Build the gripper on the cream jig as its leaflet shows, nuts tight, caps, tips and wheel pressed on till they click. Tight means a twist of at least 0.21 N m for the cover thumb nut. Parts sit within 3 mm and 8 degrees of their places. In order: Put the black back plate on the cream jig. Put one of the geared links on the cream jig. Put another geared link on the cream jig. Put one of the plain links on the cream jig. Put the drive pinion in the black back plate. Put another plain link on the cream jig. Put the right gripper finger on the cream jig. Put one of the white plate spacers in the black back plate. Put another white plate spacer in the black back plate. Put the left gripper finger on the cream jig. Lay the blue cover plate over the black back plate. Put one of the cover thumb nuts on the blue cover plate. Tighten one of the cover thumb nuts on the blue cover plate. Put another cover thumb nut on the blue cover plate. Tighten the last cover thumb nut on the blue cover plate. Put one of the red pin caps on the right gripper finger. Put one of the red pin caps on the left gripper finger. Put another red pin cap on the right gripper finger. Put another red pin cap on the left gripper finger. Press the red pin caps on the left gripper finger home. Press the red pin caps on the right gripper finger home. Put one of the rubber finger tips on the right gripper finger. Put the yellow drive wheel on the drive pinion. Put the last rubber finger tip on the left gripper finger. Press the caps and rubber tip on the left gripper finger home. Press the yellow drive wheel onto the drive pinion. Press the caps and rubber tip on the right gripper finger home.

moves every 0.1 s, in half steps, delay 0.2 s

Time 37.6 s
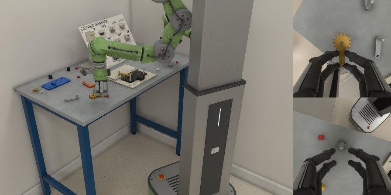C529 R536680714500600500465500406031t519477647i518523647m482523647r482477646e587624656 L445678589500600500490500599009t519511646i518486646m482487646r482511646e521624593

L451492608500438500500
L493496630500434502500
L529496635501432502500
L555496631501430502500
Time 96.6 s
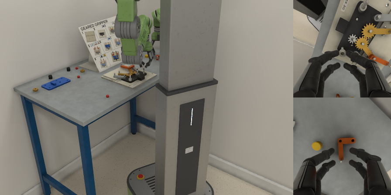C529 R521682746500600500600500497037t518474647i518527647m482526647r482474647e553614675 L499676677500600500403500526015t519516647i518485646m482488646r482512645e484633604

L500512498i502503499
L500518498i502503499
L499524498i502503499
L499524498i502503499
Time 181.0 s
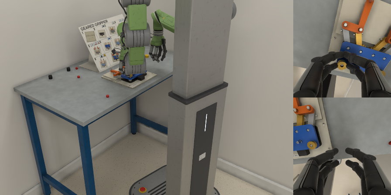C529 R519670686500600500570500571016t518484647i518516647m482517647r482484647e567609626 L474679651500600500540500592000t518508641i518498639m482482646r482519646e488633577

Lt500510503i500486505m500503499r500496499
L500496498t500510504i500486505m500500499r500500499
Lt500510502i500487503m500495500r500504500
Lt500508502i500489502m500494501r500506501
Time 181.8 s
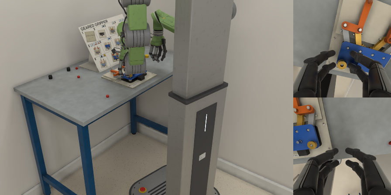C529 R519670686500600500570500571016t518484647i518516647m482517647r482484647e567609626 L474678651500600500540500592037t518527647i518474647m482475647r482524646e488633577

L500490498t500499500i500501500r500504500
L502480499
R496500493500498500500 L493474494500496500500r500501500
R482500479500496500500 L477476486500486500500r500499500
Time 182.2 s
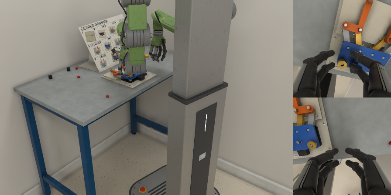C529 R519670686500600500570500571016t518484647i518516647m482517647r482484647e567609626 L474677650500600500540500592038t518527646i518473647m482473647r482527647e488633577

R464502462500490500500 L451482472500466500500
R443504445500480500500 L424488457500434500500
R428504431500468500500 L404492446500410500500
R416506422500460500500 L396496438498396500500
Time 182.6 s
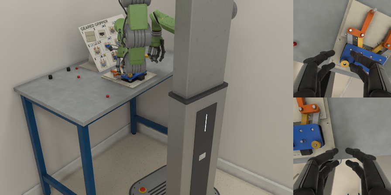C529 R515671683500600500568500574016t518484647i518516647m482517647r482484647e568609626 L469673648500600501530499596036t518526646i518474647m482473647r482527647e487632576

R411506417500456502500 L396496436498390500500
R411506417498454501500 L398496436500388502500
R413508417498456501500 L400496435500390502500
R420508423498462501500 L403496431498394501500
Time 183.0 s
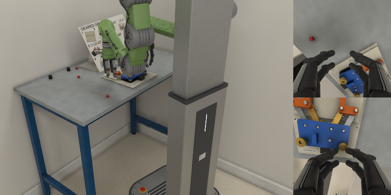C529 R499672668501600501546499589016t518484647i518516647m482517647r482484647e564610628 L448671637501600501461500592036t518526646i518474647m482473647r482527647e485633573

R433510435500470502500 L415496434498410500500
R452512453500478502500 L437496446498434501500
R472512473498486501500 L461498466498462501500
R491506487 L485500484498484501500
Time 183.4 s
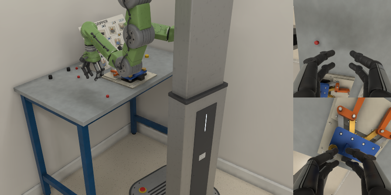C529 R482674653501600501520499598016t518484647i518516647m482517647r482484647e555611630 L428671623501600501409500542036t518526646i518474647m482473647r482527647e481633573

R500500498 L499498496500496502500
hold
hold
hold
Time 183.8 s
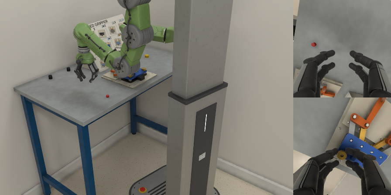C529 R478676649501600500514500599016t518484647i518516647m482517647r482484647e552612630 L423671619500600501403500526036t518526646i518474647m482473647r482527647e479633573

R500508498501500502500t500503500i500497500m500498500r500502500
R501516496t500506500i500495500m500495500r500505500
R503516497i500495500r500505500
R502508499t500506500i500494500m500495500r500505500
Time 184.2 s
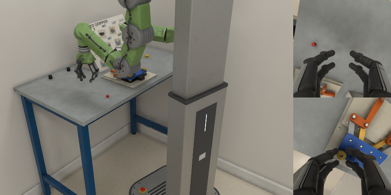C529 R478676649500600500514500599015t518484647i518516647m482516647r482484647e552612630 L423671619500600501403500526036t518526646i518474647m482473647r482527647e480633573

Rt500505500i500494500m500495500r500505500
R502500500500506502500t500506500i500494500m500495500r500505500
R502500500500540502500i500500499m500494500r500501500
R502500500500578500500t500502499i500497499m500496499r500502499
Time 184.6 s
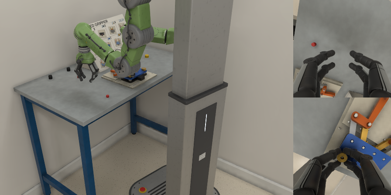C529 R478679649500600500514500599002t518491647i518510647m482511647r482489647e553613630 L423671619500600501403500526036t518526646i518474647m482473647r482527647e480633573

R502500500500602500500t500511494i500483492m500485492r500516492
R502500499500612500500t500521487i500470482m500471482r500530482
R502500499500616500500t500527482i500463473m500464474r500537474
R502498500500616500500m500467476r500534476
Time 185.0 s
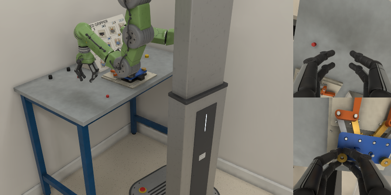C529 R478679649499600500557500582000t519494647i518507646m482507647r482492646e553615630 L423671619500600501403500526036t518526646i518474647m482473647r482527647e480633573

R502496500500616502500t499523485i500466475m500469478
R500496500500618502500e500506500
R500496500500618500500m500470479
R500496500498618500500
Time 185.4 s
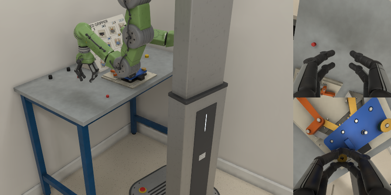C529 R478679649499600500599501514000t520498645i518504645m482502643r482496645e553618629 L423671619500600501403500526036t518526646i518474647m482473647r482527647e480633573

R502498500498618501500
R502498500500616502500
R502498500500616500500
R502498500500616500500
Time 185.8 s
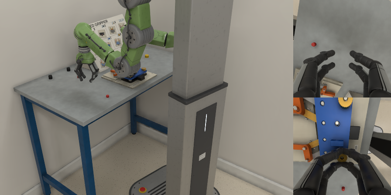C529 R478679649499600500576501435000t520498645i518504645m482502643r482496645e553620629 L423671619500600501403500526036t518526646i518474647m482473647r482527647e480633573

R502496500498618500500
R502498500498618500500
R502498500500618502500
R502498500500616502500i500464474
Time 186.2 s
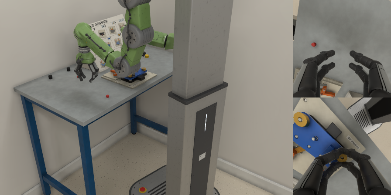C529 R478679649499600500504500400000t520499644i518505646m482502643r482496645e553623629 L423671619500600501403500526036t518526646i518474647m482473647r482527647e480633573

R502498500500616502500
R502498500498618500500
R502498500498618500500
R502498500500618500500
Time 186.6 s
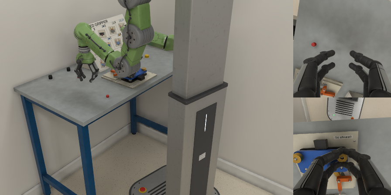C529 R478679649499600500428500430000t520499644i518505646m482502643r482496645e553625630 L423671619500600501403500526036t518526646i518474647m482473647r482527647e480633573

R502498499500616500500
R502498499500616502500
R502498500500610502500
R502498499500598500500
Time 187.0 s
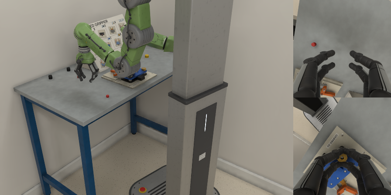C529 R478679649500600500400500506000t520500644i518506647m482502643r482496645e552627630 L423671619500600501403500526036t518526646i518474647m482473647r482527647e480633573

R500498498500560500500
R500498500500524500500i500462472
Rr500534475
hold
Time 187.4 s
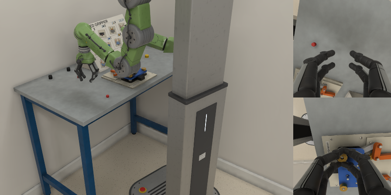C529 R478679649499600500425499566000t520501643i518507647m482502643r482495645e552629630 L423671619500600501403500526036t518526646i518474647m482473647r482527647e480633573

Rt498519488i500462472r500535475
Rt498511493i500471480m500480487r500525484
R500496498t499495500i500491492m500499498r500506495
Rt499484503i500506498m500513503r500491500
R502494499t499484504i500508499m500515503r500489501
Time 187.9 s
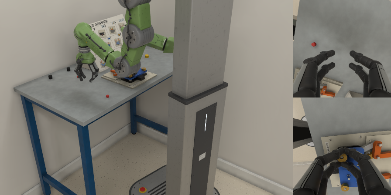C529 R478679649499600500426499567000t520501643i518508648m482501643r482494646e552629630 L423671619500600501403500526036t518526646i518474647m482473647r482527647e480633573

R502486499m500515504r500488503
R502482499500492500500t499494502i500505501m500509502r500492502
R502482499500458500500t499498501m500503501r500498501e498484500 Le500502500
R502488499500418500500t499500500
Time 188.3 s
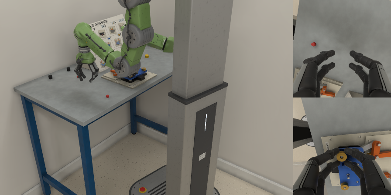C529 R478678649499600500426499567014t519485646i518515646m482514646r482485646e552629630 L423671619500600501403500526036t518526646i518474647m482473647r482527647e480633573

R502494499502392500500m500499500
R502498500502380500500
R502500499500376498500r500501499
R502500500500376498500
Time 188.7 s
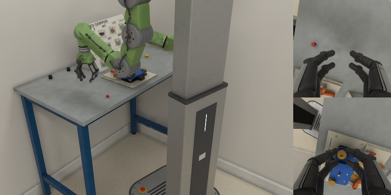C529 R478675649499600500403499524017t518483647i518516647m482517647r482483647e552626630 L423671619500600501403500526036t518526646i518474647m482473647r482527647e480633573

R502500500502376500500
R502498499502374500500
R502498499500374500500
R502500499500376500500
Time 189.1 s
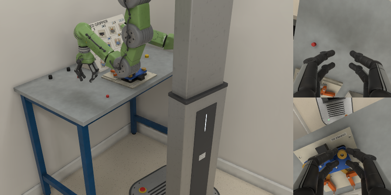C529 R478676649499600500420500440017t518484647i518517647m482517647r482484646e552624630 L423671619500600501403500526036t518526646i518474647m482473647r482527647e480633573

R502498500502376500500e502480500 Le500502500
R502498499502374500500
R502498499502376500500
R502500499500376500500
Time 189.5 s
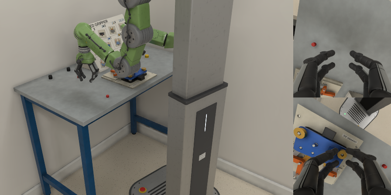C529 R478676649499600500496500400017t518484647i518517647m482517647r482484646e553621630 L423671619500600501403500526036t518526646i518474647m482473647r482527647e480633573

R502498500502376500500
R502498500502376500500
R502500499502376500500
R502500499500374500500
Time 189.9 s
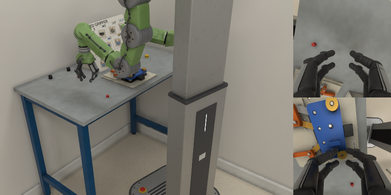C529 R478676649499600500575501434017t518484647i518517647m482517647r482484646e553618629 L423671619500600501403500526036t518526646i518474647m482473647r482527647e480633573

R502498500502374500500
R502498500502376500500
R502500499502376500500e500478500 Le500502500
R502498499500374500500
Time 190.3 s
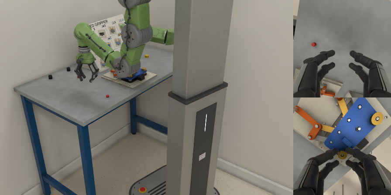C529 R478676649499600500599501517017t518484647i518517647m482517647r482484646e553615629 L423671619500600501403500526036t518526646i518474647m482473647r482527647e480633573

R502498499502376500500
R502498500502378500500
R502500499500384500500
R502498500500396500500
